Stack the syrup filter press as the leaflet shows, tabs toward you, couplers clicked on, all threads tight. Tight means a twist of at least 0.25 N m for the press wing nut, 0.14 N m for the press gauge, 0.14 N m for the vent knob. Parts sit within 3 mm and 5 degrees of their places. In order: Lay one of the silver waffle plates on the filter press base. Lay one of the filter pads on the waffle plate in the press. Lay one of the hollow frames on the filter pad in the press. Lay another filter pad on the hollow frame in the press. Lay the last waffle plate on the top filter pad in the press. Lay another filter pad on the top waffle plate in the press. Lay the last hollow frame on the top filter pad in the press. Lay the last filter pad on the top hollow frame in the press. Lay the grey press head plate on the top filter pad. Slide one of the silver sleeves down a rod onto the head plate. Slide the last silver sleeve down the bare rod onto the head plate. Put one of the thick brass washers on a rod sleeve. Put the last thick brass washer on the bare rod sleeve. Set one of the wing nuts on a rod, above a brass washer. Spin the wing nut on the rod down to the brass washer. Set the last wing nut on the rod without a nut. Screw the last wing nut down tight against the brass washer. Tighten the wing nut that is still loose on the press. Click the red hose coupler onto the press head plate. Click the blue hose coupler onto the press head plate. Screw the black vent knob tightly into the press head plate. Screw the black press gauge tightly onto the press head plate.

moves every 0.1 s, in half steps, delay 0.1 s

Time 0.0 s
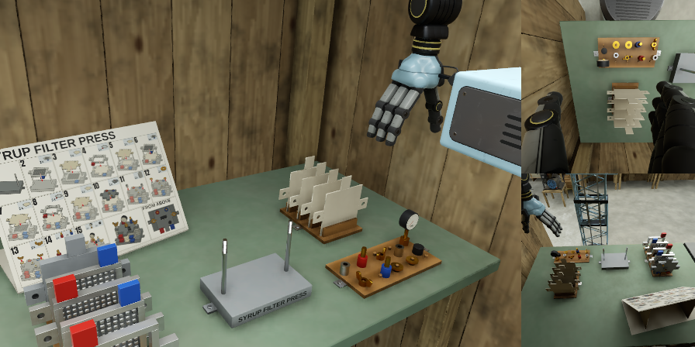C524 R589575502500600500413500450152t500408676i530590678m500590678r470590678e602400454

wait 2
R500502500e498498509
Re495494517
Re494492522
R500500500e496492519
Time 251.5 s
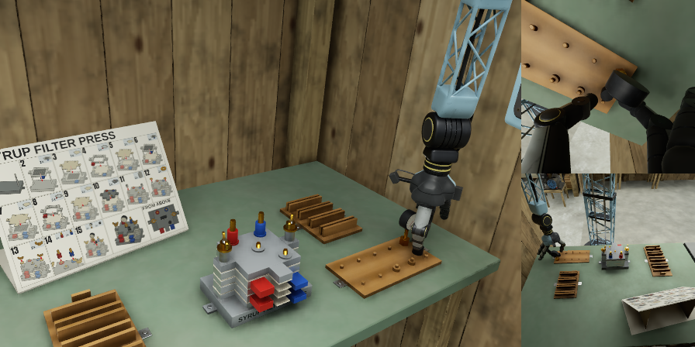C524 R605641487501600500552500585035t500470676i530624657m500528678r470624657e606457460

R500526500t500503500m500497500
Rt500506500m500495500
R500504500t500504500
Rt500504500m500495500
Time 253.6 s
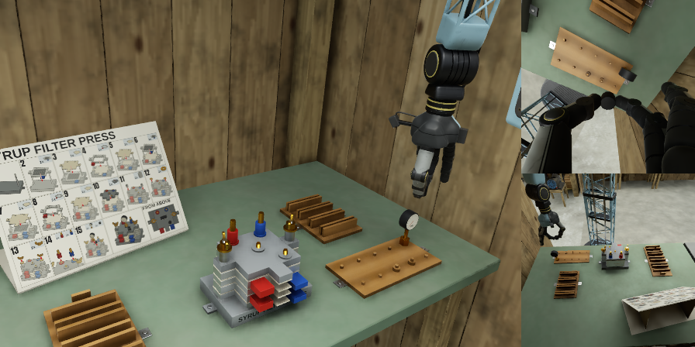C524 R593602481500600500556500583020t500477675i530597675m500520677r470596675e601422447

R388496436498512500500r500499501
R392500435500512500500
R392500435500512500500m500469486
R390500436500512500500
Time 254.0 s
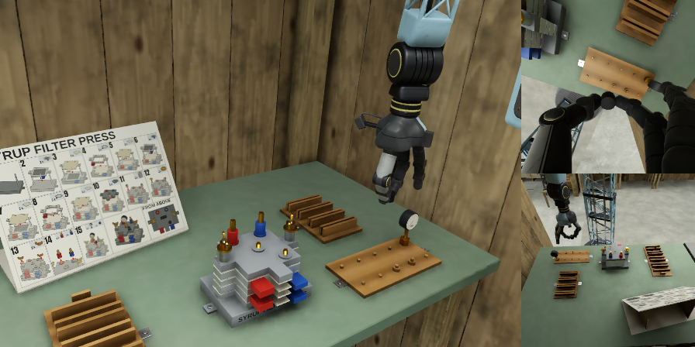C524 R570601467500600500563500577020t500477675i530595676m500520677r470595676e580419440

R390498436498512500500
R392498435498512500500
R392498435500512500500
R390500436500512500500
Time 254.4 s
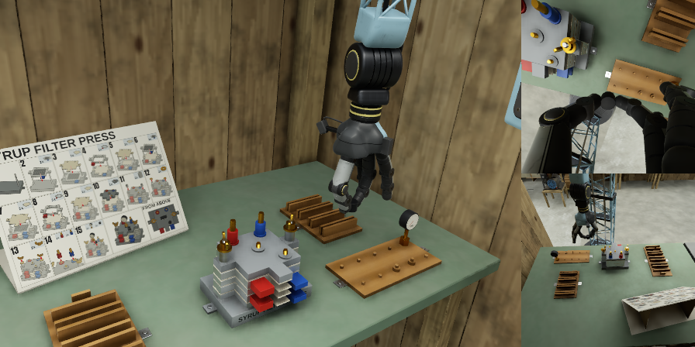C524 R547601453500600500570500571020t500477675i530595676m500520677r470594676e560418428

R392502437500512500500
R399502440500512500500
R417516451500510502500
R443542466500506502500
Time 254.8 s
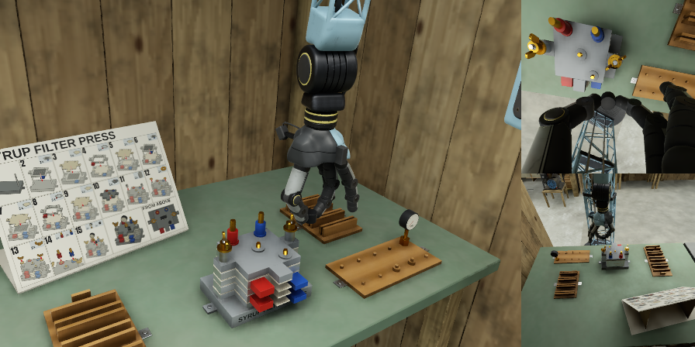C524 R524601440500600500577500564020t500477675i530595676m500520677r470594676e541420413

R470556483
R489552496
R500534498
hold
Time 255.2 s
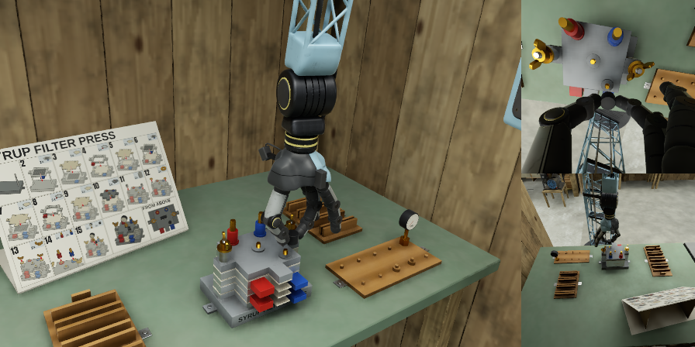C524 R518612437500600500578500563020t500477675i530595676m500520677r470594676e533429411

hold
R500500500500502500500
hold
hold
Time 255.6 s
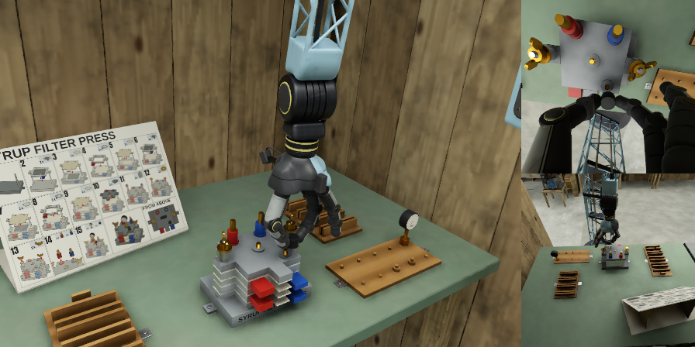C524 R518613437500600500578500563020t500477675i530595676m500520677r470594676e533430412

R495502505500500498500
R490504510498500498500
R486506513495500497500
R489506514
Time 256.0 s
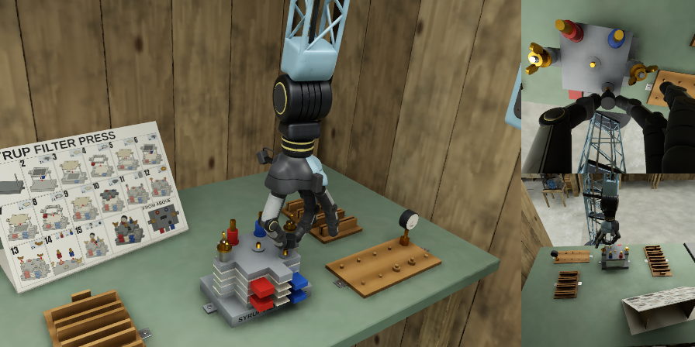C524 R517613438501600499578500562020t500477675i530595676m500521677r470594676e532432412

R493508507498500498500
R498512500
R500518500
R500520500
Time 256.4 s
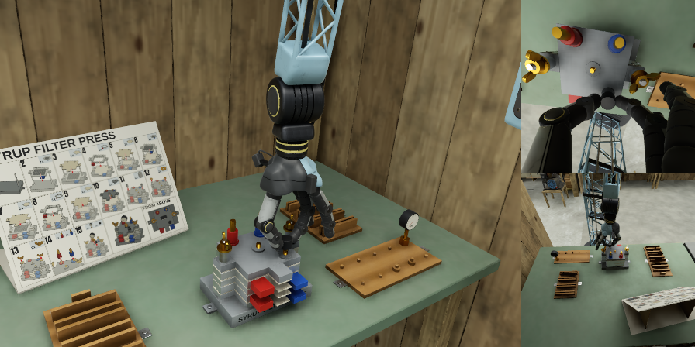C524 R516616439502600497578500562020t500477675i530595676m500521677r470594676e530435411

hold
R502504500
hold
hold
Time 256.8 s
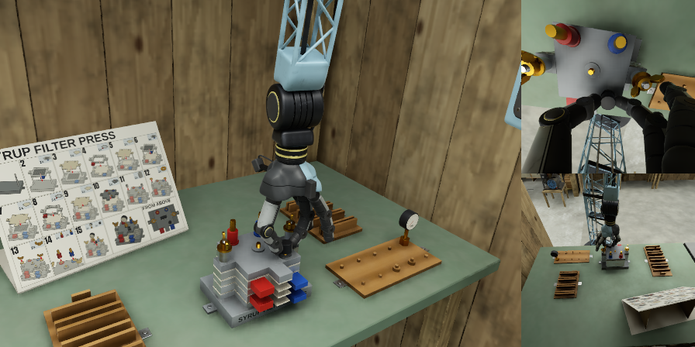C524 R516618439502600497578500562020t500477675i530595676m500520677r470594676e530437412

R500500500502518502500
R500498500502542502500
R502498502505568503500
R502498502505584503500
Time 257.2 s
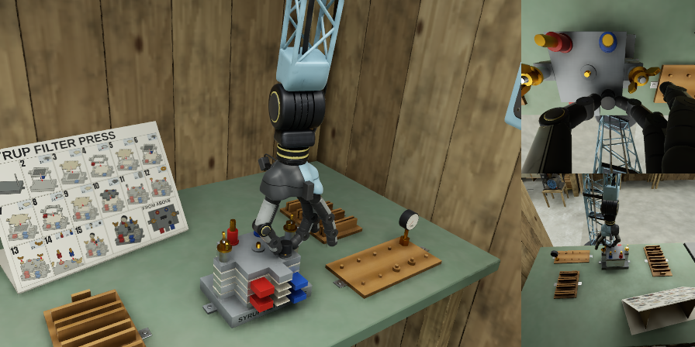C524 R516618439500600498593500538020t500477675i530595676m500520677r470594676e529437411

R504500499505574503500
R502500500502554502500t500515494m500476490
R500500500502530500500t500505498m500492497
R500502502t500499500m500500501
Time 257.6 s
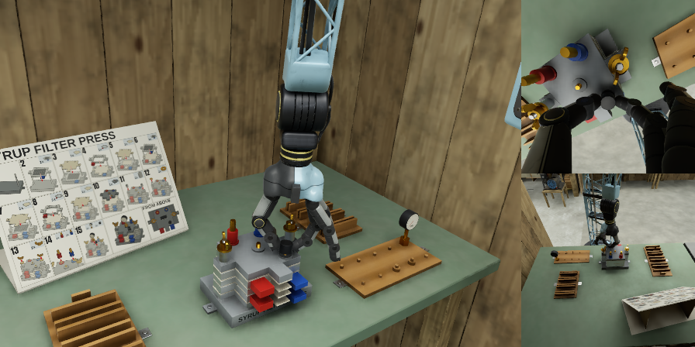C524 R516618439499600500600501497020t500477675i530595676m500521677r470594676e528436410

Rm500501500
Rt500499500
Rt500499500m500500499
R503500495t500498500m500501500
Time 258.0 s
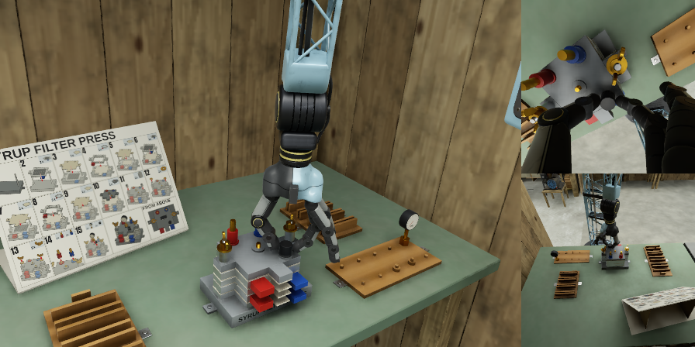C524 R516618439499600501600501496025t500475675i530595676m500523678r470594676e527437409

R517500474m500501500
R529498460498500498500
R524498485t500501499
R513500524
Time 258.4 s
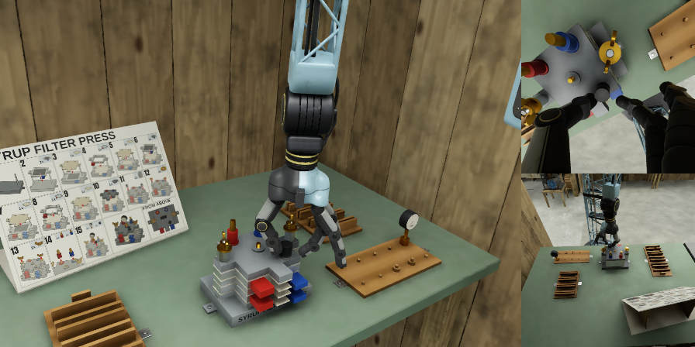C524 R519618435500600500600500496031t500469676i530595676m500524678r470594676e529435410

R509502547500500498500t500506498e502512510
R507502556t500509498
R481502536t500512498
R451500511t500511498
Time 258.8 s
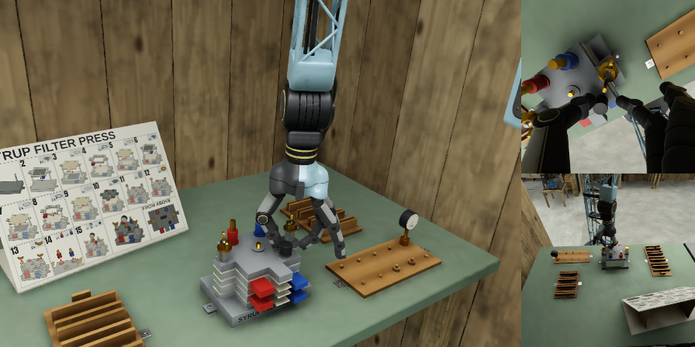C524 R519618443500600500600500496031t500470675i530595676m500524678r470594676e529437411

R453500480t500503500i500511494m500501500r500511494
R482502461t500498501i500520489m500502500r500517491
R498502447t500496501i500520488r500517490
R499502443m500493499r500513492
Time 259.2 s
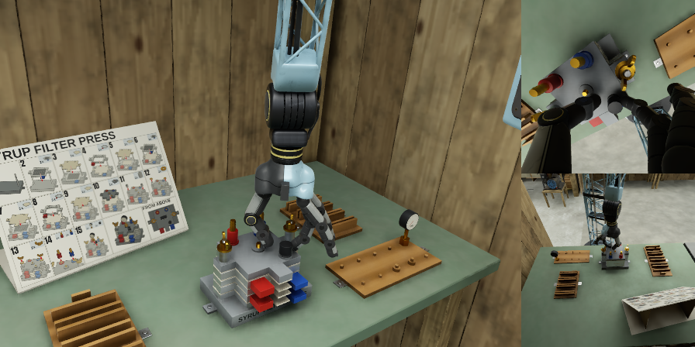C524 R513618439501600500600499496035t500474675i530612667m500532679r470609668e523438404

R521502459m500491498r500508495
R550500486m500493498
R549498521i500504497m500499500r500504497
R524498542i500506496r500505496
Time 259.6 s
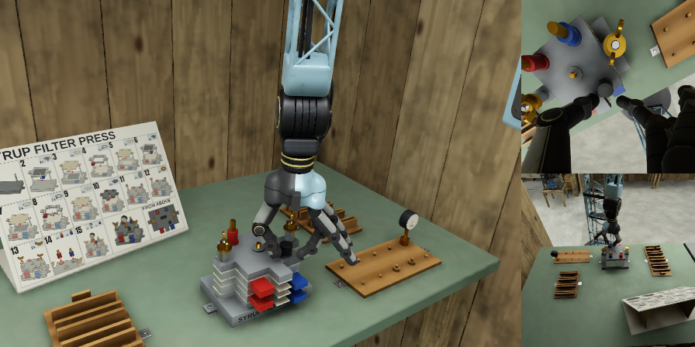C524 R519618434501600501600499496028t500473675i530617663m500524677r470618663e526436407

R508500551i500506496m500502501r500505496
R503504557t500507499
R481502540t500509498
R454500515t500509498i500501499r500502498
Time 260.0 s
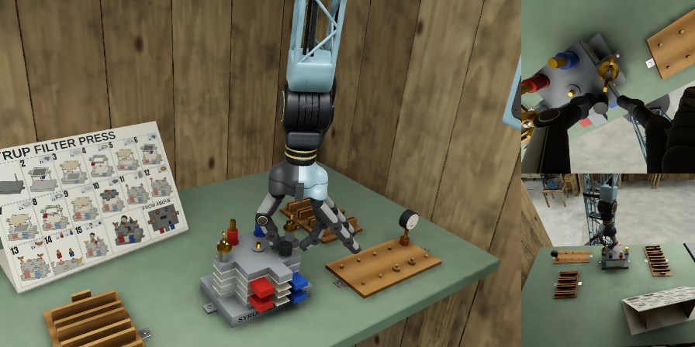C524 R519618443501600500600499496034t500468676i530623659m500526678r470622659e529437411

R453500480t500503500i500502498
R479502457t500499500r500503497
R496500450i500503497
R500500447m500493498
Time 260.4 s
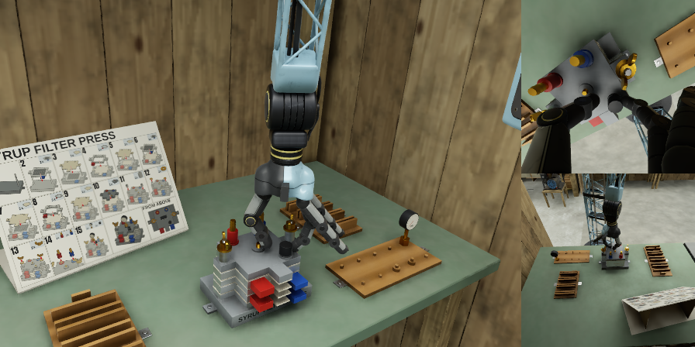C524 R513618440501600500600499496037t500473676i530622660m500533679r470622660e524438405

R523500463m500491498r500504496
R550502486i500504496m500493498
R549500521m500498500
R522498543m500501500
